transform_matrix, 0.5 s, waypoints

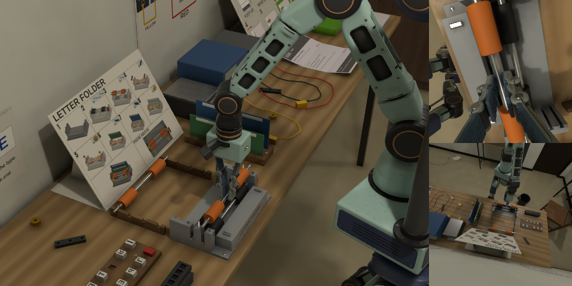R 389 211 98, 0 1 -100, 96 27 0, 11. Base. Camera -442 1146 1150, 56 -59 -58, -73 -68 0
matrix: -0.273 0.962 0.003 0.389 0.962 0.273 0.006 0.211 0.005 0.005 -1.000 0.098; gripper: 0.011
base: 0.000 0.000 0.000

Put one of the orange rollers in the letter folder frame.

matrix: -0.272 0.962 0.003 0.388 0.962 0.272 0.018 0.210 0.016 0.008 -1.000 0.073; gripper: 0.000
